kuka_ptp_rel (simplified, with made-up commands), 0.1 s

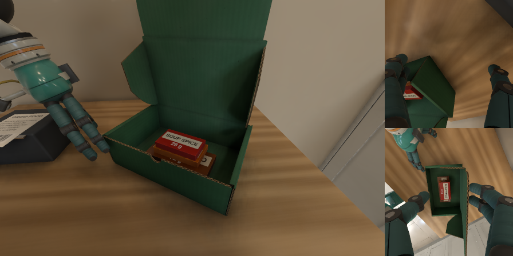R joints 118 17 -72 66 104 -88 89, 451 150 290, 4 14 -99, 97 -24 0, 64, tips 0 -41 146, 12 40 147, -12 40 146. L joints 51 82 -54 117 89 -62 -88, 394 275 51, 6 -29 -95, 67 72 -17, 126, tips 0 75 145, 12 -74 146, -12 -74 146. Torso joints 473. Base. Head 12 35. Camera 194 18 241, 80 17 -57, 21 -98 0

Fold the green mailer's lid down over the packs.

R: PTP_REL {A1 0.04, A2 0.10, A3 0.27, A4 3.22, A5 -0.17, A6 0.51, A7 3.11}
R: GRIP(63.5)
L: PTP_REL {A1 -0.01, A2 0.03, A3 0.01, A4 0.05, A5 -0.01, A6 0.01, A7 0.03}
